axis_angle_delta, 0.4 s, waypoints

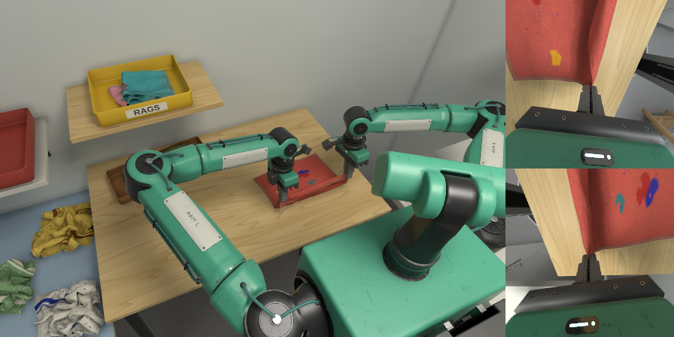R 460 -225 77, -14 0 -99, 99 3 -14, 3. L 458 21 78, -16 0 -99, -99 -3 16, 2. Base. Camera -93 360 921, 62 -26 -74, -39 -92 1

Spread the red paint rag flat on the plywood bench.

right position: -1.9 -0.3 -2.2; rotation: -0.10 0.88 0.46 2.9; gripper: 0.4
left position: -2.0 -0.1 -2.2; rotation: 0.02 0.94 0.35 2.7; gripper: 0.0
base: 0.0 0.0 0.0
